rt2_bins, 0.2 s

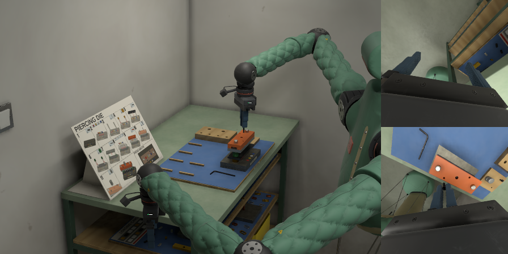R 477 -415 193, 0 -1 -100, 28 -96 1, 9. L 814 92 -3, 0 0 -100, 0 -100 0, 110. Base. Camera 681 1643 960, 0 -94 -35, -100 0 0

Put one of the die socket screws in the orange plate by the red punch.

0 128 128 113 128 128 129 255 128 127 128 128 128 128 0 128 128 128
